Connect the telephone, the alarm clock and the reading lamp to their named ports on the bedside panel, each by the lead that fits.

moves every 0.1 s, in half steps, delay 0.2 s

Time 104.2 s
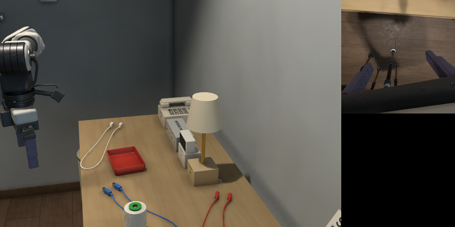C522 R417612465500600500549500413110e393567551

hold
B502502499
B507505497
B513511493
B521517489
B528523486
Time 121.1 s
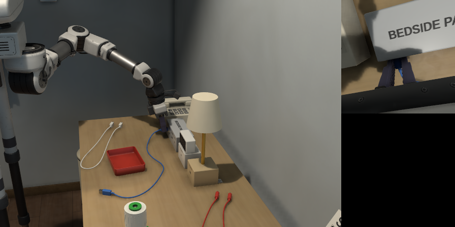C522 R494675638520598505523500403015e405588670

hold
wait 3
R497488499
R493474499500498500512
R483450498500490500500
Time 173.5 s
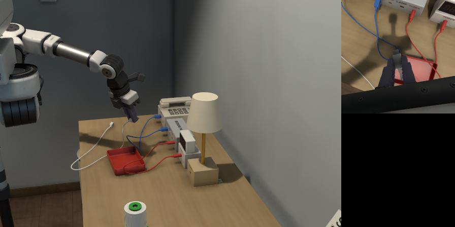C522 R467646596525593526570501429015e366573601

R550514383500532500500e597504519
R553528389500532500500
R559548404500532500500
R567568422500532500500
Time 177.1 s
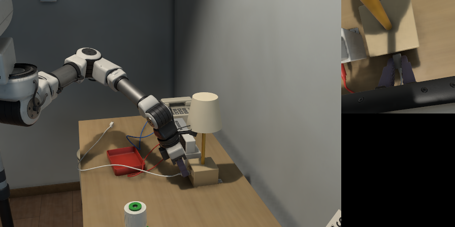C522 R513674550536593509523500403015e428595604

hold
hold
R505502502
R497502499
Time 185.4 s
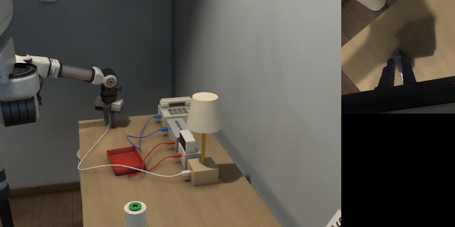C522 R434681663498598519599505486015e364598606

hold
hold
hold
hold
R500510500500500500490
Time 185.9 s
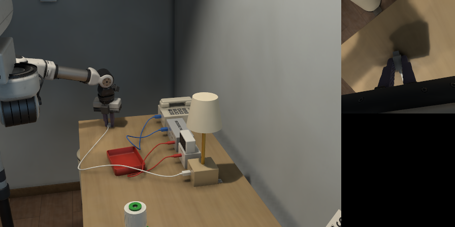C522 R434681663503598518599500486016e361600605

hold
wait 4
Re497514499
R501512497
hold
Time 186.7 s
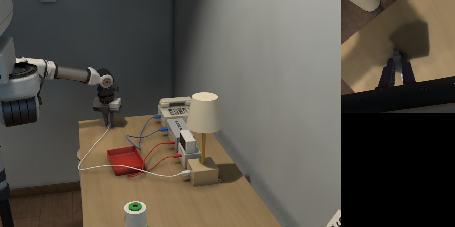C522 R435681663503598518599500486015e361600605

Re490576494
R501512497498500501500e484600488
R501504497e494562494
R502490499e500502500
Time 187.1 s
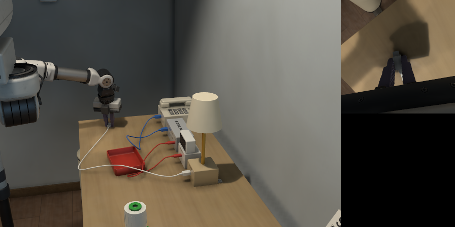C522 R434681663502598518599500486015e360605604

R502458499500494500500
R500424500500486500500
R499410503500464500500
R501420502500440500500
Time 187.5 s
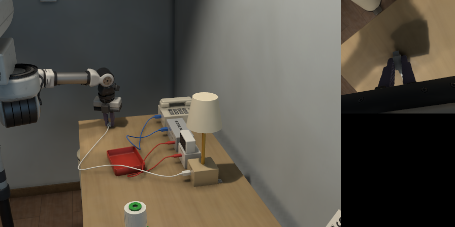C522 R435678663502598517599500487015e358611603

R506436499500422500500
R512450493500418500500
R519468489500416500500
R526486485500416500500e544496514
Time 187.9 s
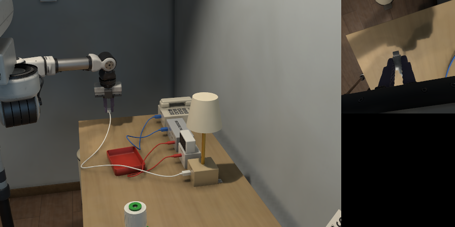C522 R435662663496598517597500524015e361602605

R532496483501416502500e546504513
R535498481503416501500e552508515
R537498480503416501500
R537502480502416499500
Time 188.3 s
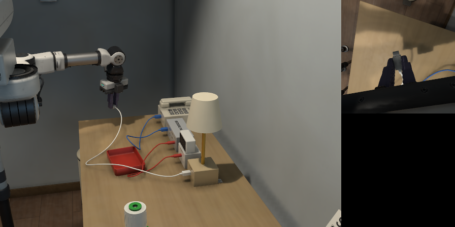C522 R440658660487598512568500573015e369600608

R537500480502416499500
R537502480500416500500
R537502480500416500500
R535502481500416500500
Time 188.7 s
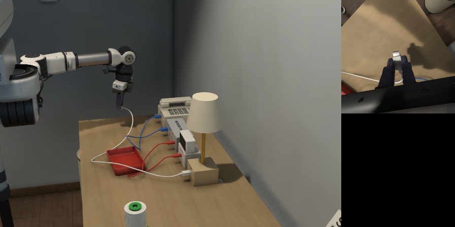C522 R447658656483598503516499599015e379601610

R535500481502416499500
R537498480502416499500
R537500480502416499500
R537500480500416500500
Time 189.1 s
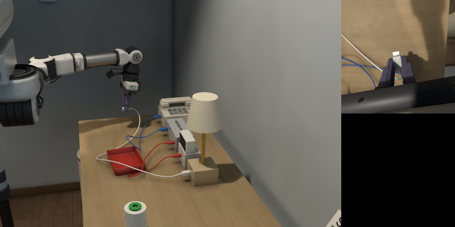C522 R453658653483598494466500594015e386603611

R537502480500416500500
R537500480500416500500
R537500480500416500500e507516501
R537500480502416499500
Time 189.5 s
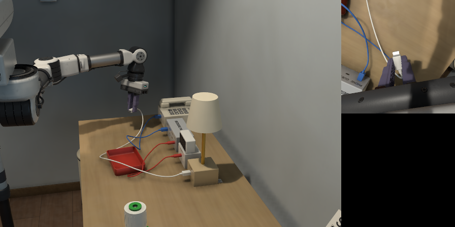C522 R462658648491598485416500554015e390604611

R537502480502416499500
R535502481500416500500
R535500481500416500500
R535500481500416500500
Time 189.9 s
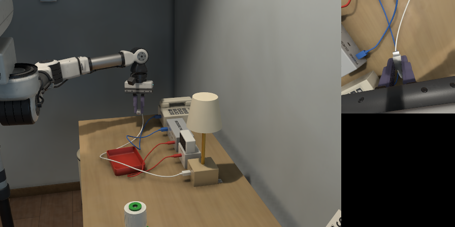C522 R469658644501598483400500498015e390607611

R536504482500416500500
R534508483500416500500
R532514483500416500500
R530518484502416499500e493512499
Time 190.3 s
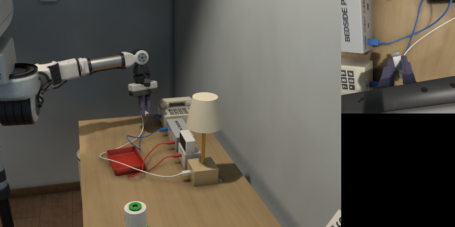C522 R476658640510598485418500443015e389608611

R528524485502416499500e495520498
R528526485500416500500e501528497
R521520488499434498500e504522498
R512512493499462498500e504516498
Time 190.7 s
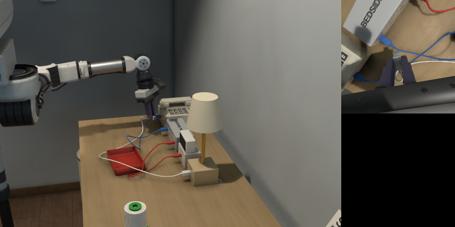C522 R482661637516598493456501410015e388610611

R505506497500480500500
R504504498500486500500
R507506496500486500500
R518498492502490499500e522566490
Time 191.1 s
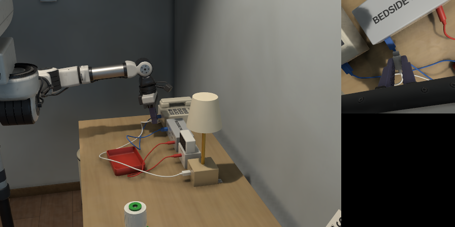C522 R485665636519598499495500400015e388613610

R520498491502490499500e543640470
R503510496500484500500e550664454
R491516500499480503500e537612459
R495510498499482503500e527564471
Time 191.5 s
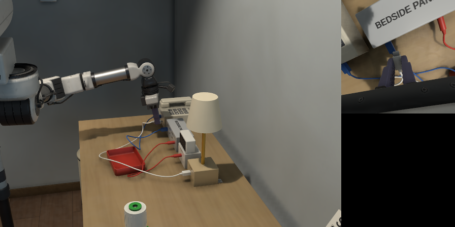C522 R488664634519598501503501400015e393626608

R505504497501482502500e542560468
R507508496501480502500e553574455
R504510495500486500500e541556463
Re518524483
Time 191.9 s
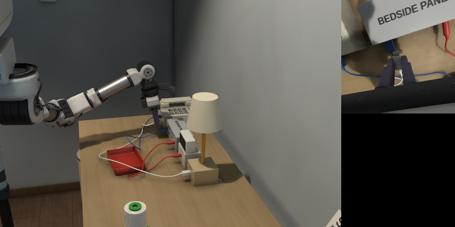C522 R487666635518598503514500401015e400644601

R500498500500498500500
hold
R500500500
hold
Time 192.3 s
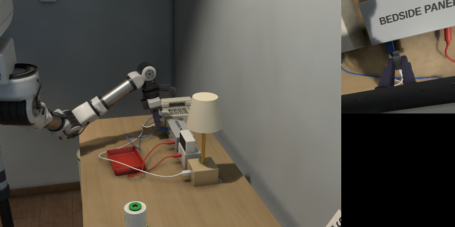C522 R488667634518598504523500403015e405652596

hold
R499500503 B500499500
R499500507 B500497500
R500500512 B500494500
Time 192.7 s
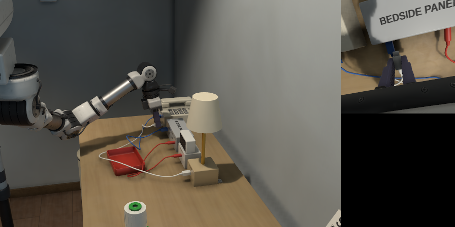C522 R488667634518598504523500403015e405651596

R498500513 B500492500
R495500516 B500491500
R494500522 B500490500
R496500525 B500488500
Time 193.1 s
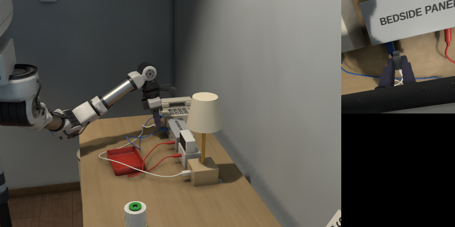C522 R488667634518598504523500403015e406651595

R496500525 B500487500
R494500526 B500486500
R491500530 B500485500
R493500533 B500483500
